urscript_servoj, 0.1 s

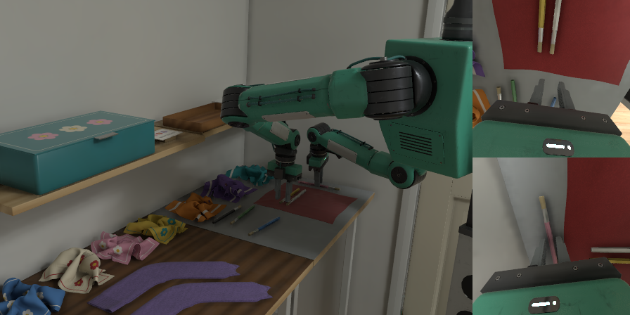R joints 28 1 -3 73 -8 -98 -22, 660 -272 23, 6 -17 -98, -38 91 -18, 21. L joints 78 14 -111 83 80 -65 -1, 575 20 56, 0 0 -100, -96 -28 -1, 28. Torso joints 739. Base. Camera -526 1200 689, 72 -63 -30, -65 -76 3
servoj([0.4919, 0.0090, -0.0510, 1.2827, -0.1428, -1.7104, -0.3807]) # right
rq_move(207) # right
servoj([1.3568, 0.2518, -1.9433, 1.4418, 1.3919, -1.1274, -0.0102]) # left
rq_move(190) # left
set_torso([0.739])
set_base([0.000, 0.000, 0.0000])

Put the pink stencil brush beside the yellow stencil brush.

servoj([0.4911, 0.0089, -0.0513, 1.2782, -0.1428, -1.7049, -0.3796]) # right
servoj([1.3742, 0.3442, -1.9749, 1.5453, 1.3746, -1.1085, -0.0216]) # left
